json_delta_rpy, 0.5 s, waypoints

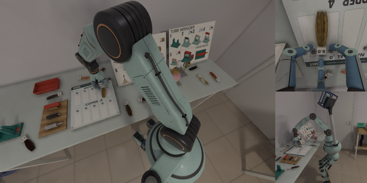R 496 101 36, -1 0 -100, 84 54 -1, 51, tips 0 -34 147, 29 17 147, -29 17 146. Base. Camera 27 165 598, 39 -34 -86, -66 -75 0

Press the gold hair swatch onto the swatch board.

{"arm": {"grip": 0.16, "thumb": {"thumb_x": 0.0, "thumb_y": 12.0, "thumb_z": -0.9}, "index": {"index_x": -11.8, "index_y": -6.4, "index_z": -0.8}, "middle": {"middle_x": 10.4, "middle_y": -6.3, "middle_z": -0.8}}}
